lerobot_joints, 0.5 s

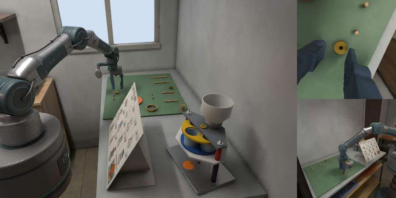R joints -61 69 54 0 57 -27, 384 643 61, 0 0 -100, -100 3 0, 38. Torso joints 243. Base. Camera 424 -748 733, 12 86 -49, 99 -15 -1
{"j1.pos": -61.2, "j2.pos": 68.7, "j3.pos": 53.7, "j4.pos": 0.1, "j5.pos": 57.3, "j6.pos": -27.2, "grip.pos": 42, "t1.pos": 243.4, "forward.pos": 0.0, "left.pos": 0.0, "turn_left.pos": 0.0}

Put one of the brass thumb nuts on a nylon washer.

{"j1.pos": -61.3, "j2.pos": 71.5, "j3.pos": 53.1, "j4.pos": 0.1, "j5.pos": 55.1, "j6.pos": -27.0, "grip.pos": 42, "t1.pos": 243.4, "forward.pos": 0.2, "left.pos": -0.2, "turn_left.pos": 0.0}
